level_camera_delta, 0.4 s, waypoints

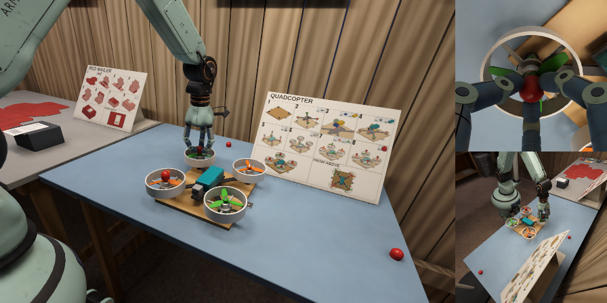R -73 313 646, 0 100 0, -10 0 -99, 19, tips 0 -17 146, 15 8 146, -15 9 147. Base. Camera 406, 3 45 90, 100 -7 0

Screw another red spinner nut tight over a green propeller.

R500501499500540500485t500508497i488495494m511491494 B500500500
